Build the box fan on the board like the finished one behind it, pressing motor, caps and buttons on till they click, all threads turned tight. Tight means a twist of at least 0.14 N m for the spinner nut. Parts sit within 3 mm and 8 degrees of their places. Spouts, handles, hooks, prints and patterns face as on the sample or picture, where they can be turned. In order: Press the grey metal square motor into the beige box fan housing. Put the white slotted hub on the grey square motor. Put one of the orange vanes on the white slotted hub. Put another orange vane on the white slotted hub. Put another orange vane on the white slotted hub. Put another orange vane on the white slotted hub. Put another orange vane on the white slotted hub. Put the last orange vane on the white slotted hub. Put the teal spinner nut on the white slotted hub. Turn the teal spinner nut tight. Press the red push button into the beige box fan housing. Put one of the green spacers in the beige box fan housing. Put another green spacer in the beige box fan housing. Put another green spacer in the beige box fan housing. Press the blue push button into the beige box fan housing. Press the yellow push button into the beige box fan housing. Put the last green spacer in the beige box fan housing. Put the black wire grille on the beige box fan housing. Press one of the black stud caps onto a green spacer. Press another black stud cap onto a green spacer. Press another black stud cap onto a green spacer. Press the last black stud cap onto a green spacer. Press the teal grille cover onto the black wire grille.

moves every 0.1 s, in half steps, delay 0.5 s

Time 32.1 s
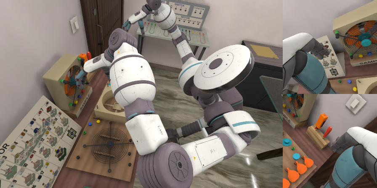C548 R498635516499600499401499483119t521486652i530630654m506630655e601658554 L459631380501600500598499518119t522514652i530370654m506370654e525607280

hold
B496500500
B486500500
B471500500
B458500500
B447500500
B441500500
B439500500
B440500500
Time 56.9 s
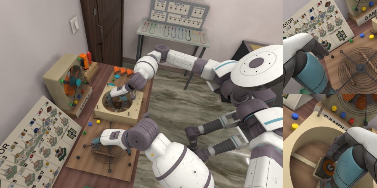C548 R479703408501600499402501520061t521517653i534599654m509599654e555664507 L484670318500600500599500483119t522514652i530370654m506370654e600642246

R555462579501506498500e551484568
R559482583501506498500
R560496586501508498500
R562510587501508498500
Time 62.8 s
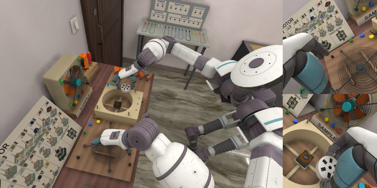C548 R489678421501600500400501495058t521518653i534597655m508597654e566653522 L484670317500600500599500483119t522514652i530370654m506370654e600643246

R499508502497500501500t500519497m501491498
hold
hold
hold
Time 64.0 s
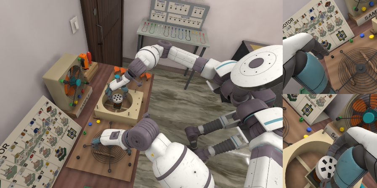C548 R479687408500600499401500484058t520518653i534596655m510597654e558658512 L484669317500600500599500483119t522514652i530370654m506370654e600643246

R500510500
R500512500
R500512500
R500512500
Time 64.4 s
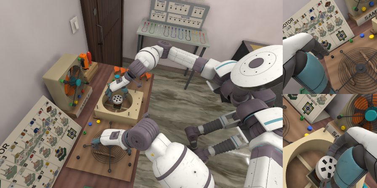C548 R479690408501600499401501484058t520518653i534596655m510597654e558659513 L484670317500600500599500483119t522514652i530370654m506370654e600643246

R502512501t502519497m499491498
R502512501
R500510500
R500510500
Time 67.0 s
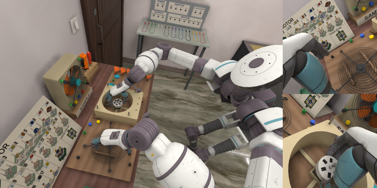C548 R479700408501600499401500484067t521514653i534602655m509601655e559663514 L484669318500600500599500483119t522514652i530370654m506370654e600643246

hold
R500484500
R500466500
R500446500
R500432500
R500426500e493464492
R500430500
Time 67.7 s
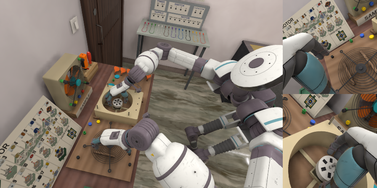C548 R479700408501600499401500484077t521509653i534606655m509606654e559663514 L484669318500600500599500483119t522514652i530370654m506370654e600643246

R500444500
R498462499
R498482499
hold
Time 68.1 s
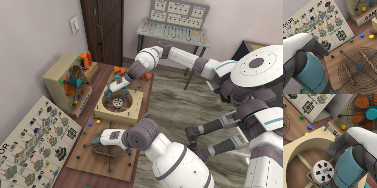C548 R479689408501600498401500484077t521509653i534606655m509606654e559659513 L484669318500600500599500483119t522514652i530370654m506370654e600643246

hold
hold
Rt500498501i498503501m500494498
Rt501491501i495511501m498474488
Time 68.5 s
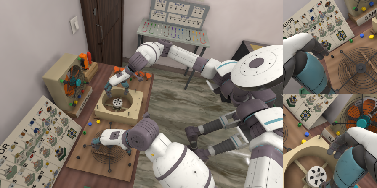C548 R479677408501600498401500484077t521509653i534606655m509606654e557653511 L484669317500600500599500483119t522514652i530370654m506370654e600643246

Rt501483500i493518500m498457466
Rt500481498i490518497m500458449
Rt500486498m500475458
Ri497505498m500493476
Ri498504498m501498489
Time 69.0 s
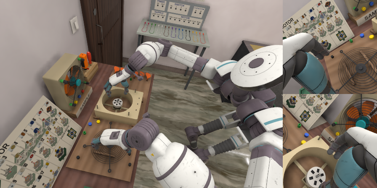C548 R479677408501600499401500484077t521508654i533609655m509602653e557653511 L484669318500600500599500483119t522514652i530370654m506370654e600643246

hold
R501500503t500501500i498498500
R505502512t500505501i499496500
R513506524500502500500t500508501i500494500m500500499
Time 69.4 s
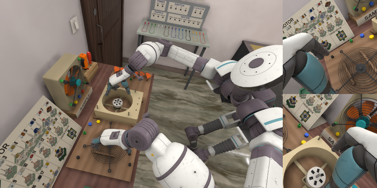C548 R479677408501600499401500484082t521487652i523625654m508555601e557653511 L484669318500600500599500483119t522514652i530370654m506370654e600643246

R522510540500506500500t500510501i500494499
R527512554499508502500t500510501i500494499
R531512563499508502500t500511500i500493499e545500554
R536514567502508501500t500511500i500492500
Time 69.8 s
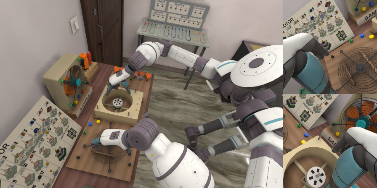C548 R479677408501600499401500484080t522487652i522622655m508554594e557653511 L484670317500600500599500483119t522514652i530370654m506370654e600643246

R538514568502510501500t500511500i500490500
R538518568500510500500t500510500i500489500
R535516569500510500500t500511500i500489500
R535516569500512500500t500510500i500489500
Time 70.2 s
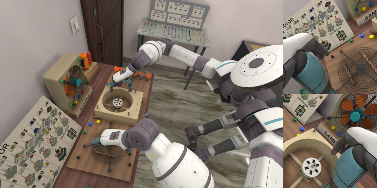C548 R484679418499600498401499489064t522499653i522613655m508554593e563655518 L484670317500600500599500483119t522514652i530370654m506370654e600643246

R535516569502512501500t500510500i501490500
R536516567502512501500t500509500i501489500e563496549
R536518567500510500500t500509500i501489500e564496546
R536518567500510500500t500510500i501489500e569498546
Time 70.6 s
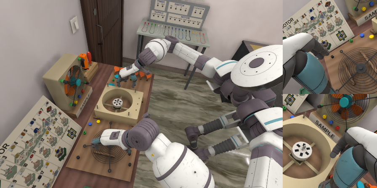C548 R492682432498600499400498496044t522512653i522600655m508554593e574655530 L484670317500600500599500483119t522514652i530370654m506370654e600642246

R535518569502512501500t500510500i501494500
R535518569502512501500t500500499
R536520567499512502500t500504499i501493499m500500499
R536520567499510502500t500501500i500499500m501500500
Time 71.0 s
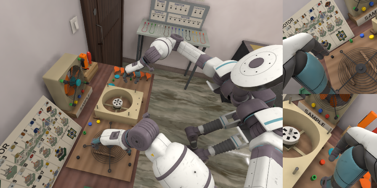C548 R500686447497600499400497504026t522524653i523587655m508554593e587656541 L484670318500600500599500483119t522514652i530370654m506370654e600643246

R536520567502510501500t500503500m500500501
R534520566502510501500t499504500m500500501
R533524563500510500500t500503499i500497499m499500500
R532524561500508500500t501509498i501490497m500500496
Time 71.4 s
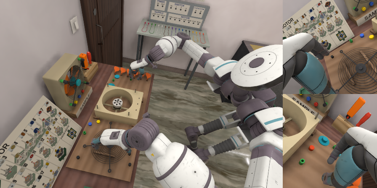C548 R507690462496600500401496513014t522532653i524580655m508554593e601656550 L484670318500600500599500483119t522514652i530370654m506370654e600642246

R527526549502506501500t500501500i499501500m500500499
R517524533502506501500t500502500i500499500
R508526515t500506499i501495499m500500498
R502522505t500499501i500503501m500500501
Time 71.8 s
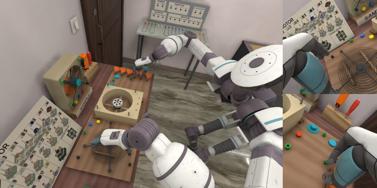C548 R515694476494600501402494520010t521536653i524578655m509554593e618654557 L484669318500600500599500483119t522514652i530370654m506370654e600642246

R500514500
hold
Ri499503500
hold
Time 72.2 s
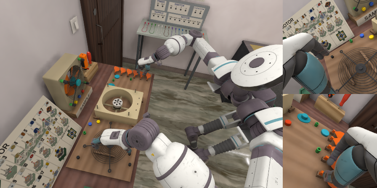C548 R520699486494600501403493525004t522539652i524574654m508554592e630652560 L484669318500600500599500483119t522514652i530370654m506370654e600642246

R500502500
R502508501500502500500
R504516500500504500500
R504520500
R502520501
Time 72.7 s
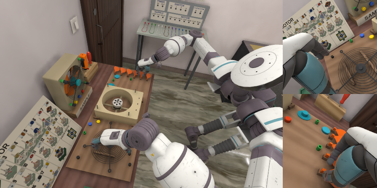C548 R520702486494600501403494525007t522539653i524578655m508554593e631652560 L484669318500600500599500483119t522514652i530370654m506370654e600642246

R499512502
hold
hold
Rt500502500i500499500
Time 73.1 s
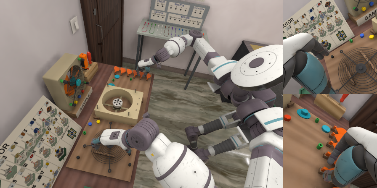C548 R521704486494600502404494526007t522539653i523578655m508554593e631652561 L484669318500600500599500483119t522514652i530370654m506370654e600642246

Rt500505500i501496500
hold
Rt499505500i500496500
Rt500504500i500496500
Rt500504500i500496500
Rt500504500i500496500
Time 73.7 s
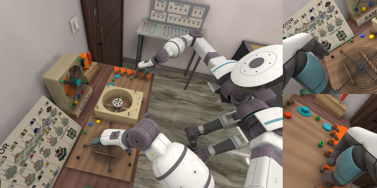C548 R521706486494600502404494527006t522539653i523578655m508554593e631653561 L484669317500600500599500483119t522514652i530370654m506370654e600642246

Rt500500499i500499500
Rt500503499i500497499m500500499
Rt501507497i501493497m500500496
Rt501509497i501492497
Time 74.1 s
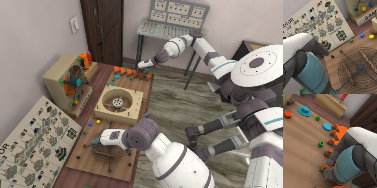C548 R521706486494600502404494527000t521545653i524573655m508554593e631653561 L484669318500600500599500483119t522514652i530370654m506370654e600642246

Rm500500496
Rm500500496
Rm500500496
Rm500500496
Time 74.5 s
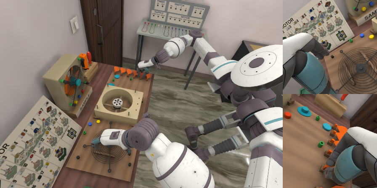C548 R521706486494600502404494527000t521546653i524571655m508554592e631652561 L484670318500600500599500483119t522514652i530370654m506370654e600642246

R500498500m500500496
R500490500
R499478497m500500496
R491464482
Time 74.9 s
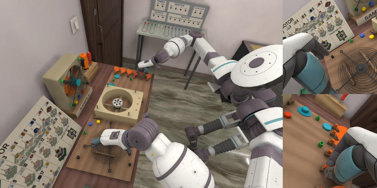C548 R521706486494600502404494527000t522547652i524571654m509555587e631653561 L484669318500600500599500483119t522514652i530370654m506370654e600642246

R478456462
R464456437m500501498
R453456419503502499500e385512465
R449458410e376510454
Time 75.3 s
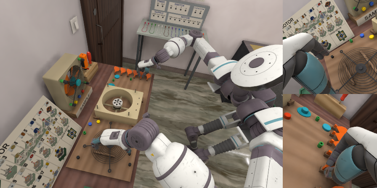C548 R521705486494600502404494527000t521547652i524571654m509555582e631652561 L484670318500600500599500483119t522514652i530370654m506370654e600642246

R447454404e374504444
R450460403503500499500
R448464407504502500500
R448470407
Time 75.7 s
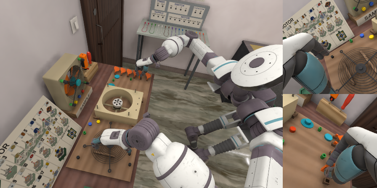C548 R515696476494600501404494527000t521547652i524571654m509555579e621654558 L484669318500600500599500483119t522514652i530370654m506370654e600642246

R447472404
R447474404502500501500e408490421
R447478404e413484414
R447486404504502502500
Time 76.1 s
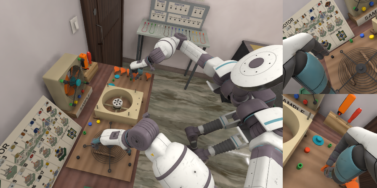C548 R504687456495600503404494528000t521547652i524571654m509556578e595656546 L484669318500600500599500483119t522514652i530370654m506370654e600642246

R447496404
R454516417502500501500
R464536437
R481542466e482512473
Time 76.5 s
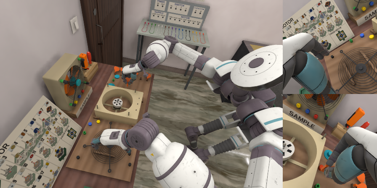C548 R493681436495600505404494528000t521547652i524571654m509556578e573655529 L484669318500600500599500483119t522514652i530370654m506370654e600642246

R494536490
R501520503
hold
hold
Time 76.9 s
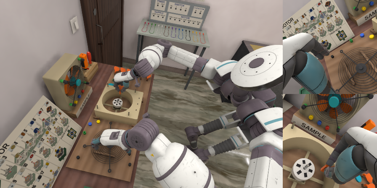C548 R482682417495600507404494529000t521547652i524571654m509556578e557655510 L484670317500600500599500483119t522514652i530370654m506370654e600642246

hold
hold
R501504498503502504500
R502508496504502506500
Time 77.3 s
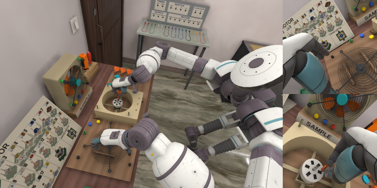C548 R481689415495600507404493529000t521547652i524571654m509556578e554657507 L484669318500600500599500483119t522514652i530370654m506370654e600643246

R502510496
R501510498
R502512501
R502512501
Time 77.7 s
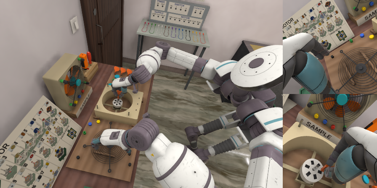C548 R481689415494600507405493529000t521547652i524571654m509556578e555657507 L484670317500600500599500483119t522514652i530370654m506370654e600643246

R500512500
R500512500
R500512500
R500512500
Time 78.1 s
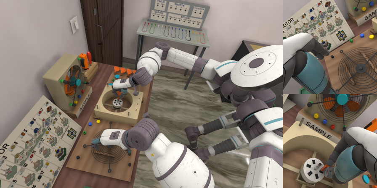C548 R481691414492599508405490529000t521547652i524571654m509556578e554658507 L484670317500600500599500483119t522514652i530370654m506370654e600643246

R500510500
R500510500
R500508500
hold
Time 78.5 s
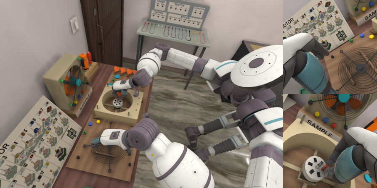C548 R481693414492599508405490529000t521547652i524571654m509556578e555660507 L484670317500600500599500483119t522514652i530370654m506370654e600643246

hold
Rt502506499
Rt501503499i501497499
Rt500500499i500501500
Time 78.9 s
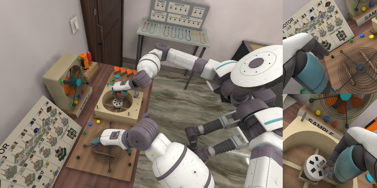C548 R481696414492599508405490529000t521547652i524571654m509556578e555661507 L484669318500600500599500483119t522514652i530370654m506370654e600643246

Rt500499500
Rt500499500i500501500
Rt500499500
Rt500498500i500501500
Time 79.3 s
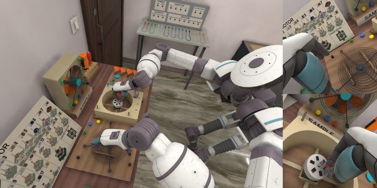C548 R481696414492599508405490529000t521547653i524571654m509556578e555661507 L484669318500600500599500483119t522514652i530370654m506370654e600643246

Ri499501500
Rt500498500
hold
hold
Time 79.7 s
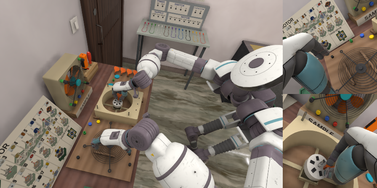C548 R481696414492599508405490529000t521546652i524573655m509556578e555661507 L484669318500600500599500483119t522514652i530370654m506370654e600643246

R500478500
R502454505t501498501i500501500e502474505
R512446535t500495501i499504500m500499505e520470532
R525452571498500499500e541478561
R532472597496498498500m500499510e559492579
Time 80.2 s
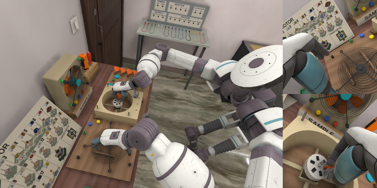C548 R481696414492599508405490529000t521544652i524573655m509556578e555661507 L484669317500600500599500483119t522514652i530370654m506370654e600643246

R537488605t500498500i500502500m500500506e573500590
R536500607496498498500e582500588
R537506605496498498500m500500503e590500588
R537510605m500500503e595498583
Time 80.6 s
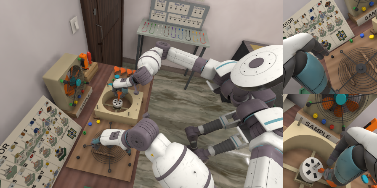C548 R482688417492599508405490529003t522542653i524575655m509555579e556657509 L484670317500600500599500483119t522514652i530370654m506370654e600642246

R536516607498498499500
R536518607496496498500m500500503
R537522605
R536526603496498498500
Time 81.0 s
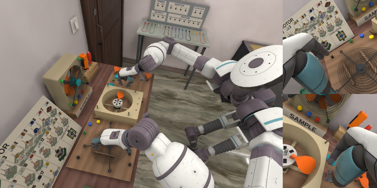C548 R489685438492600506405491528007t521538653i524578655m509554588e571656528 L484669318500600500599500483119t522514652i530370654m506370654e600643246

R535530600496498498500
R531538591
R525544575498498499500
R513544545
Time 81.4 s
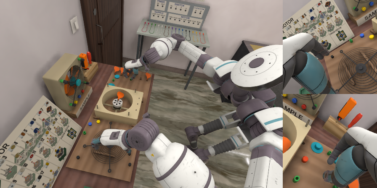C548 R497688461493600504404492526008t521538653i524578655m509554591e593656545 L484670317500600500599500483119t522514652i530370654m506370654e600642246

R504536518
R501522503
hold
hold
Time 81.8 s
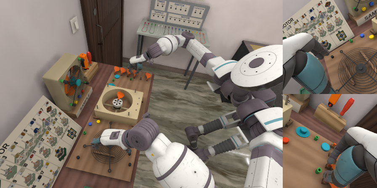C548 R505694483493600502403493525008t521538653i524578655m509554593e615655556 L484669318500600500599500483119t522514652i530370654m506370654e600642246

hold
R502510501500504500500
R502520501500506500500
R502524501
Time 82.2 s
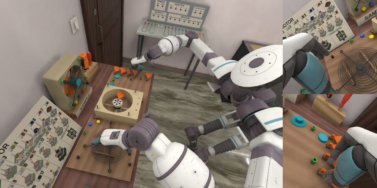C548 R507702489494600501403493524008t521538653i524578655m509554593e622655558 L484670317500600500599500483119t522514652i530370654m506370654e600642246

R500520500
R500510500
hold
hold
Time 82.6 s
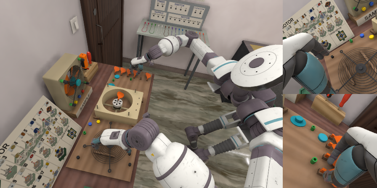C548 R507702489494600501404493525008t521538653i524578655m509554593e622655558 L484669318500600500599500483119t522514652i530370654m506370654e600642246

R500500500t500503500i500498500
Rt500505500i500496500
hold
Rt500504500i500496500
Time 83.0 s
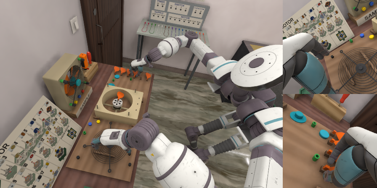C548 R507707489494600501404494527008t521538653i524578655m509554593e622655558 L484669318500600500599500483119t522514652i530370654m506370654e600642246

Rt500504500i500496500
Rt500504500i500496500
Rt500504500i501496500
Rt500499500i500497500
Rt500502499i500497499m500500499
